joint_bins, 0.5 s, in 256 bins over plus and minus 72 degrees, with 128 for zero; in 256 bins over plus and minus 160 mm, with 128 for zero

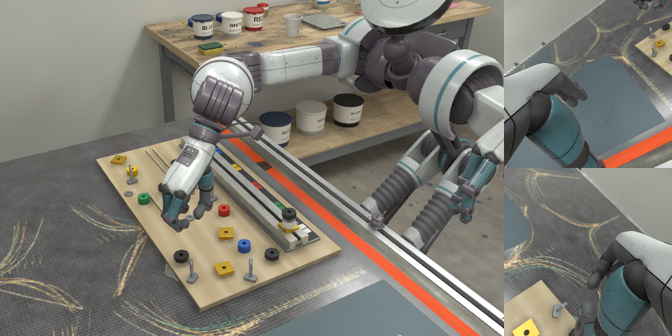R joints 130 0 -75 59 61 -73 38, 941 231 148, 3 1 -100, 93 36 3, 11, tips 24 34 133, 27 76 135, 8 54 92. L joints 37 82 47 111 87 -101 15, 533 591 282, 0 0 -100, -100 0 0, 119, tips 21 14 152, 30 -130 154, 6 -130 154. Torso joints 267. Base. Camera 1296 1041 806, -45 -73 -52, -85 52 1

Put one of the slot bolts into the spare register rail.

120 127 127 127 123 134 128 17 127 129 128 127 132 129 128 128 130 128 128 128 128 128 128 128 255 128 128 128 128 128 128 128 128 128 128 128 128 128
